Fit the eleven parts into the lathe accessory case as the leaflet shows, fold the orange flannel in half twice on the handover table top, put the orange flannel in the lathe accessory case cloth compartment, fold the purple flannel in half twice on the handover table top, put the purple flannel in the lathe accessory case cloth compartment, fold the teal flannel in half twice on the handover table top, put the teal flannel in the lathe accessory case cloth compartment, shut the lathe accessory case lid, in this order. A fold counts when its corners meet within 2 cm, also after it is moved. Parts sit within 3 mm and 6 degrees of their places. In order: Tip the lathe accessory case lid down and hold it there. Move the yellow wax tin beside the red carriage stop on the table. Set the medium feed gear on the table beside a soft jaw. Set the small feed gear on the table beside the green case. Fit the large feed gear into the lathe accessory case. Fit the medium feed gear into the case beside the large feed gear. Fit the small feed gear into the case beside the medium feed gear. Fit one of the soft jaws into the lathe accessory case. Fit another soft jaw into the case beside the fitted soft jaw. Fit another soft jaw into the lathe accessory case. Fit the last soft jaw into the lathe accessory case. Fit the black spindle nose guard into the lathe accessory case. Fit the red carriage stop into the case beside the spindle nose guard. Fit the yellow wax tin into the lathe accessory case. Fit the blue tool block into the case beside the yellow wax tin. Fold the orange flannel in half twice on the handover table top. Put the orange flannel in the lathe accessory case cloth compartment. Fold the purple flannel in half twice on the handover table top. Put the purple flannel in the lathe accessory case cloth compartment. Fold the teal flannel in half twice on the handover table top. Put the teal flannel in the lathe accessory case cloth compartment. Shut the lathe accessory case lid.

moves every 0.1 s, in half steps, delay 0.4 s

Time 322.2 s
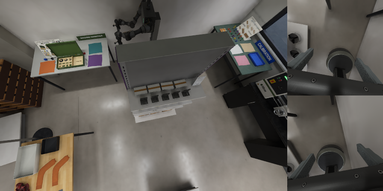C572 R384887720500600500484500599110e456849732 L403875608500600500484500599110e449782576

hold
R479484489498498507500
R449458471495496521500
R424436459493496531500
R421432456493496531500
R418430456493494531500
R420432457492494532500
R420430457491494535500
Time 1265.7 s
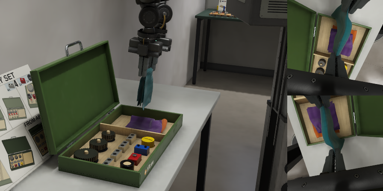C519 R515610638487599490405491530004e508517698 L506609612492600504595509469003e511517553

R478502496500504500500 L478504496500504500500
R475504493500504500500 L472506496500504500500
R471506492500506500500 L468506495500506500500
R469510491500508500500 L464508494502506501500
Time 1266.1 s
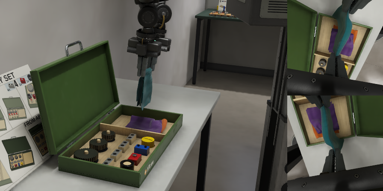C519 R514610638487599490405491531004e508517698 L505609611492600504595509469003e511517553

R469510491500508500500 L462510493502506501500
R467510490500506500500 L460510493500506500500
R465510492500506500500 L460510494499508502500
R467510492500506500500 L464510496499508502500
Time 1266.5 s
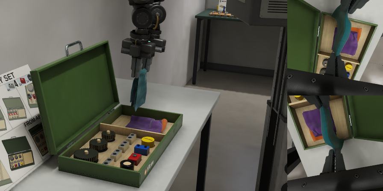C519 R509611637487599491407491534004e508518698 L499610610493600504593508465003e511518552

R473510494500506500500 L468512495500506500500
R479512494500506500500 L474512497500504500500
R483516495 L480514496
R487518496500502500500 L484516497500504500500
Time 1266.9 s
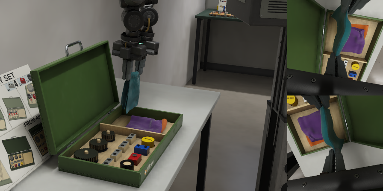C519 R503613635487599491408491538004e508520696 L492612609493600505592508462003e511518552

R490516497499502502500 L486518498
R492516498499504502500 L490518499
R492518498 L492518500501502502500
R494520498 L494520498
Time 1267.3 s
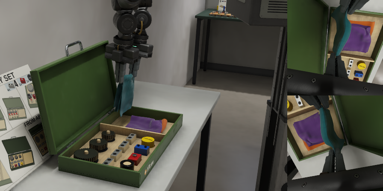C519 R497616633487599492410492542004e508522694 L485615608493600505590509458003e511520554

R496522499e501508496 L496522499
R498522499 L498522499500500500500
R500522500 L500522500
R502522501 L502522501
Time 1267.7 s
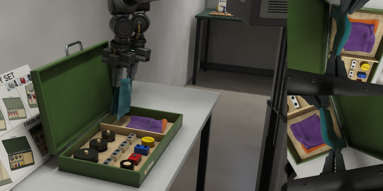C519 R495620633486599492411491544004e508524693 L483618608493600506589509456003e511522555

R502522501 L500522500
R500522500 L500522500
R500520500 L500522500
R500514500
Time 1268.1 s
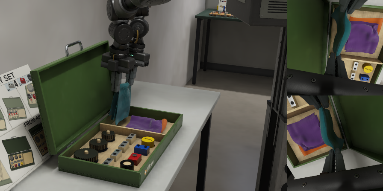C519 R494625633486599492411491544004e509527692 L482623608493600506589509456003e512525556

L500504500
hold
L502500501
hold
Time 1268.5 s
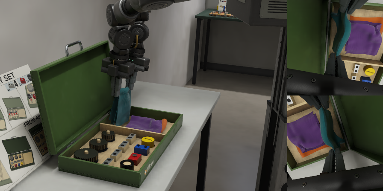C519 R494629633486599492411491544004e509530691 L482628608493600506589509456003e512529557

hold
hold
hold
hold
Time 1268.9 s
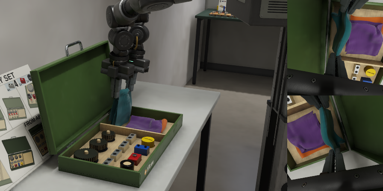C519 R494630633486599492411491544004e510531691 L482628608493600506589509456003e512529557

hold
hold
R502502499 L502502499
R505504497 L505504497
